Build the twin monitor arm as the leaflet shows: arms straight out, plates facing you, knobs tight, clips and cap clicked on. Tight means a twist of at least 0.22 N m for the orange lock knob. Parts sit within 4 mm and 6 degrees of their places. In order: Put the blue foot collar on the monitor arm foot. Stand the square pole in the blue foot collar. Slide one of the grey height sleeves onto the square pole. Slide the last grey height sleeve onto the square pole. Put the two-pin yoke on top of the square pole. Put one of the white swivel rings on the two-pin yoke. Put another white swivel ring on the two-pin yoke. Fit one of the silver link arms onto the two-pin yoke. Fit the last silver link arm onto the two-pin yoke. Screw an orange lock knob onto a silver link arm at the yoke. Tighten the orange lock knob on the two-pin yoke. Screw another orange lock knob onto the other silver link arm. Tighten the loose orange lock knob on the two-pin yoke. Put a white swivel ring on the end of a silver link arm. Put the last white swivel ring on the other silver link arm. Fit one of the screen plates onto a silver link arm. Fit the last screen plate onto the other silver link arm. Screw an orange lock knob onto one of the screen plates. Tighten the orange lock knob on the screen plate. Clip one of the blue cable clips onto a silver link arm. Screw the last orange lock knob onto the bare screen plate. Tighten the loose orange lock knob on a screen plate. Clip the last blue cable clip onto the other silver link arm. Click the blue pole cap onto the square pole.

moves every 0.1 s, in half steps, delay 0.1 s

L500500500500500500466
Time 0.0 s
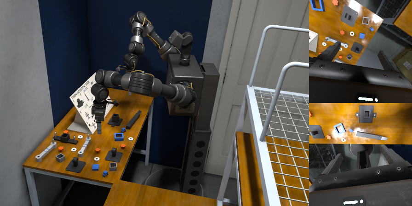C530 R475729679500600500496500600110e483626734 L443732575500600500504500400110e494647545

R508504503 L503506508502504500500
R517510506 L506514519502512500500
R537520514 L512530541506524501500
R556532520 L517548566508538503500
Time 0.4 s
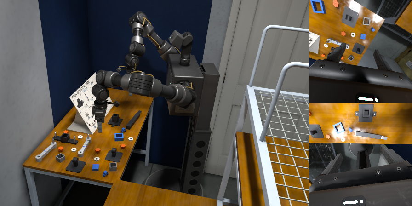C530 R477730680500600500496500600110e482626734 L443734577500600501499501400076e494648545

R558534522 L523566587512552505500
R546528517 L526574599514558505500e468536513
R527516509 L527578603515562508500e464538518
R512506503 L529578606515562510500
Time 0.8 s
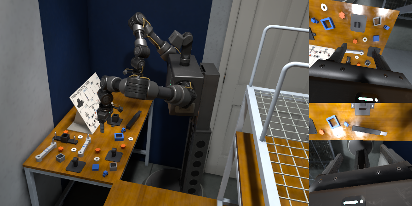C530 R487736684500600500496500600110e481628734 L448747594499600509466508406076e489654546

L529578606515562512500
L529578606515562512500
L529578606515562514500e453554545
L527576605514560516500
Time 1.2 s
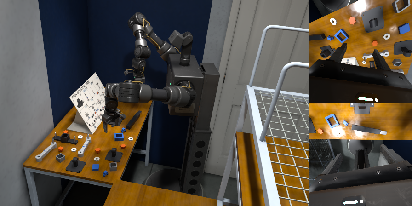C530 R488736684500600500496500600110e481628733 L453762614497598519430512430076e481663552

L529578606512562517500
L529578606512562519500
L528576599512556519500
L523576591512550517500e468572555
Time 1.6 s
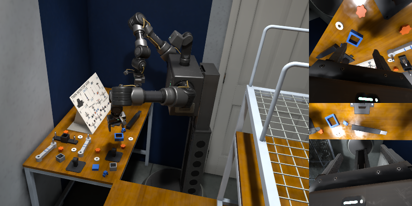C530 R488736684500600500496500600110e481628733 L458777635496596528407506465076e472675562

Re502498500 L515566564509536513500e477560546
R502500500 L509552533505520509500e487544527
L503530510e495528510
hold
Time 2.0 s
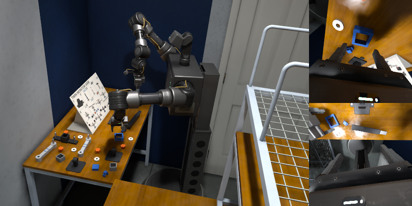C530 R488736684500600500496500600110e481627733 L461789646495594534401500485076e467687571

L498504498
hold
L500500500
L502502500
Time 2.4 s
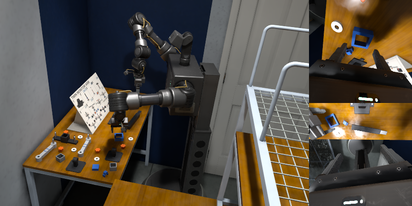C530 R488736684500600500496500600110e481627733 L461790646495594534401500485076e467689571

L502512500
L500524500
L500542500
L500552500
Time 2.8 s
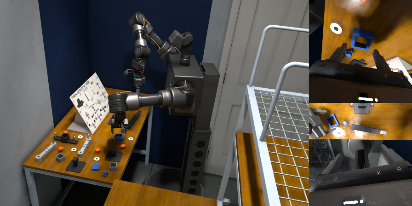C530 R488736684500600500496500600110e481627733 L461793646495594534401500485076e466690571

L502546500
L500530500500500500460
L500514500500500500460
L500506500500500500460
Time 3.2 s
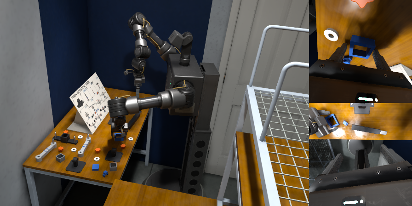C530 R488736684500600500496500600110e481627733 L461801646495594534401500485071e466698572

L500500500500500500460
L500500500500500500490
L500500500500500500490
L500496500500500500490
L500484500
L500466502e497466506
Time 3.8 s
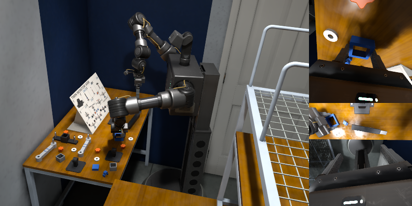C530 R488736684500600500496500600110e481627733 L461801646495594534401500485059e466698572

L497438514500502500500
L492416533498506500500
L485414565498514500500
L480428594498520500500
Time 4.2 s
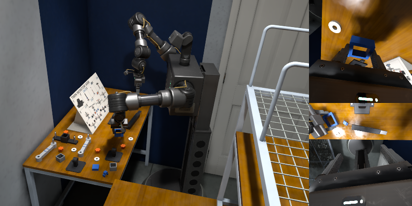C530 R488736684500600500496500600110e481627733 L460791648496594534401500487059e466689574

L474450616500524500500e483466605
L471468624500524500500e487476619
L470486628500526500500
L473496626502526500500
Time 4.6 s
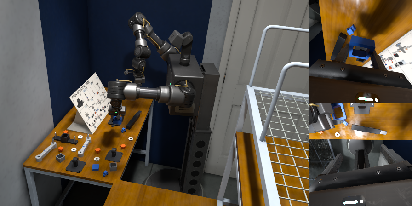C530 R488736684500600500496500600110e481627733 L456780668501594533400501501059e462681593

L475504620502524502500
L479512600502520502500
L488522561
L494528523502504500500
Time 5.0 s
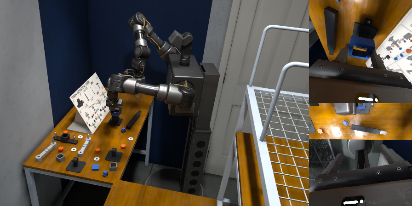C530 R488736684500600500496500600110e481628733 L451780691506594533402500518059e463684615

L498522502
hold
hold
hold
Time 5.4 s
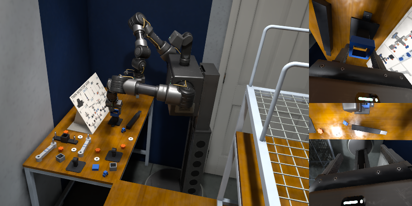C530 R488736684500600500496500600110e481628733 L450784694507594534402500520059e463688619

hold
hold
L498506498500502500500
L500512500e501500508
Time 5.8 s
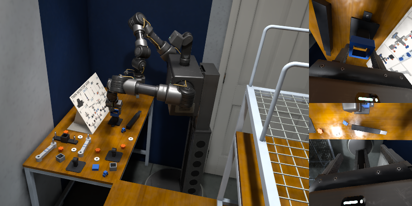C530 R488736684500600500496500600110e481628733 L450784694507594534402500520059e463688619

L500516500e501502508
L502518502e499510506
L500532500
L500542500
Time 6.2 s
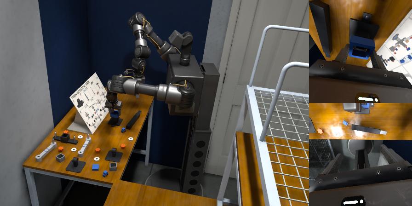C530 R488736684500600500496500600110e481627733 L450787694507594534402500520059e463689620

L500550500
L500548498
L500536498e500538504
L500522500e500530500
